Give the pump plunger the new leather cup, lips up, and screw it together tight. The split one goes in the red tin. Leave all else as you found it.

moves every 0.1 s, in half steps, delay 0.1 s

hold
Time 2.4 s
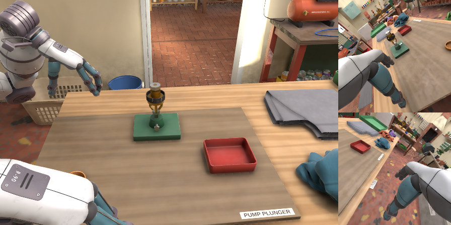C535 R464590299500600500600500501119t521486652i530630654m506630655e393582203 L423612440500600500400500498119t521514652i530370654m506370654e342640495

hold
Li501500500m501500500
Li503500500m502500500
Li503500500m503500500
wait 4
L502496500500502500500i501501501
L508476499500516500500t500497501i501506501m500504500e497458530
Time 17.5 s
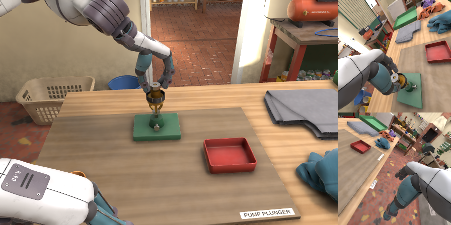C535 R464590299500600500600500501119t521486652i530630654m506630655e393582203 L490598425499600502408500461036t521471653i534414655m509414654e383540495

L500500500496596498500
L500500500496590500500
L500502500496584500500e472528523
L502500500496582500500
L502498500496580500500
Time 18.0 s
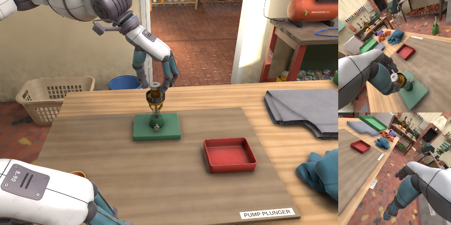C535 R464590299500600500600500501119t521486652i530630654m506630655e393582203 L489598425500600502407499536036t521471653i534414655m509414654e374548503

L502500502496578500500e516548500
L502500502498578500500
L500502502498582500500
L502498498498586502500e549518470
L500500498498592502500
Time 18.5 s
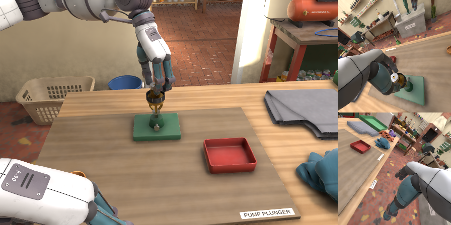C535 R464590299500600500600500501119t521486652i530630654m506630655e393582203 L489598425501600501452499588036t521471653i534414655m509414654e381556500

L502500498498598502500e574512447
L502502500500606502500
L502500500500612504500e599498414
L502498498500616504500e598488404
L502498498502614502500e590482403
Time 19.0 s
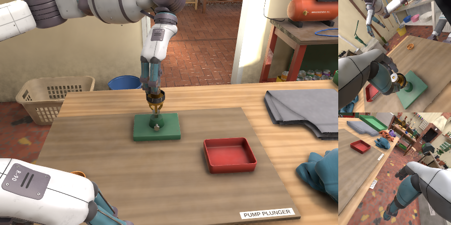C535 R464589299500600500600500501119t521486652i530630654m506630655e393581203 L490598425501600499540500591036t521471653i534414655m509414654e401558484

L502500498502596502500
L502498498502574502500e551486436
L500500498502562504500e534460446
L500500498504558502500e520422447
L500498498504560502500e515398440
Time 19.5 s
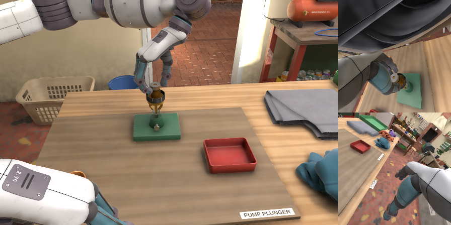C535 R464590299500600500600500501119t521486652i530630654m506630655e393581203 L490598424500600499589500546036t521471653i534414655m509414654e413550468

L498498500502562500500e513388434
L498496500502564502500e508402433
L500496502502560500500t500498500i499505499m500503500e506424443
L500500502502548500500t500494500i499508499m500506500e503452459
L500500502502532500500t500491500i500511500m500509500
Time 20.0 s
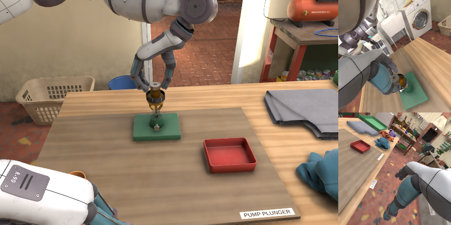C535 R464590299500600500600500501119t521486652i530630654m506630655e393582203 L490598425500600500600500497031t521469653i533418654m509416654e414529454

L500500500500516500500t500489500i500504500m500510500
Lt500502500i500504500m500505500
Lt500496499m500501499
Lt501489497i499506498m500504497
Lt501486496
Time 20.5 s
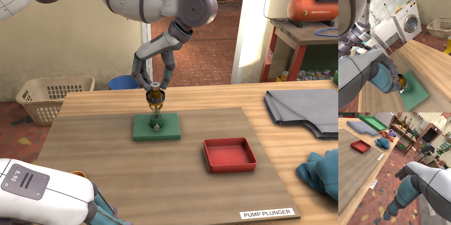C535 R464590299500600500600500501119t521486652i530630654m506630655e393582203 L489598425500600500599500490024t522467654i534424655m509422654e414528454

Lt501485496i499506498m499506498
L500500498500484500500t501486497
L500500498500442500500i499507498
L500500500500406500500m500506498
L500500500500390500500t500486497i499508498e470534570
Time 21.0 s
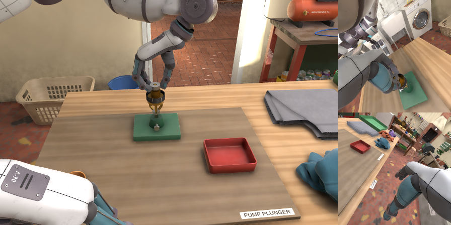C535 R464590299500600500600500501119t521486652i530630654m506630655e393582203 L490598425500600501597500524023t522465653i534423655m509422654e413531458

L500500500500388500500t500484496i498509498m500507498e456550594
L500502500498386498500t501483495m500508497e444562611
L500502502498384498500i498509497e427554615
L500500502498384498500
L500500500498384496500e404506597
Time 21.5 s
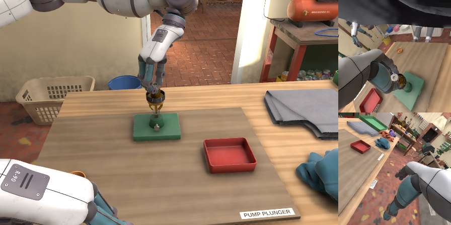C535 R464590299500600500600500501119t521486652i530630654m506630655e393582203 L490598425499600502533498594022t522465653i534424655m509422654e399541482

L500500500498386496500e397488586
L498502502498390496500e403474569
L500502502498402496500
L498502502500412496500e428464536
L498502502500420496500
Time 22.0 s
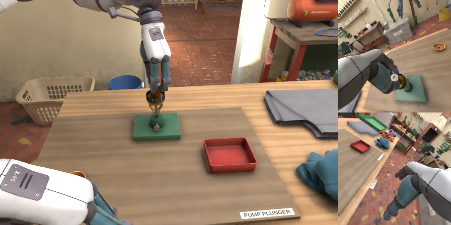C535 R464590299500600500600500501119t521486652i530630654m506630655e393582202 L490597424499600500446499584022t521465653i534424655m509422654e378535496

L498502502500426498500
L498502502502432498500e470466503
L498502502502434498500e480484504
L498502502502434498500e491500505
L498502504502432498500e500510504
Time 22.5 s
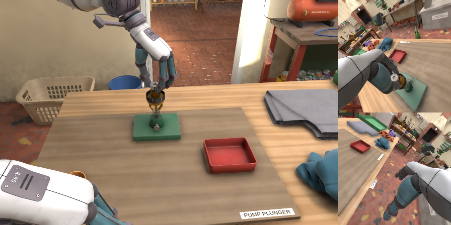C535 R464590299500600500600500501119t521486652i530630654m506630655e393582203 L490597424499600499408500538022t521465653i534424655m509421654e371529498

L498502502504432500500e512518501
L498502502504426500500e526530497
L500504502504416500500e543538489
L500502504504406500500e560540477
L500502504504396500500e578534459
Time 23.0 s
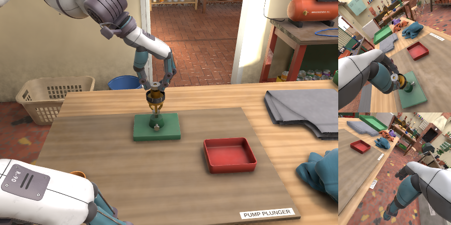C535 R464590299500600500600500501119t521486652i530630654m506630655e393582203 L490597424500600499404500471022t522465653i534423655m509422654e379536497

L500502504504390500500
L500502502504386502500
L500500502504384502500e586464408
L500500502504384502500e580464404
L500500502504384502500e574472405
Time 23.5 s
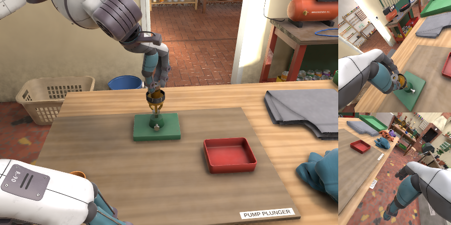C535 R464590299500600500600500501119t521486652i530630654m506630655e393581203 L490597424501600499471499404022t522466653i534424655m509423654e399534479

L500500502502384504500e562468406
L500500502502384502500e552462408
L500500502502384502500e540458411
L500498502502390502500t500487497i499507498m500505498e529462422
L500500502502418502500t500495499i500502499m500502499e519468439
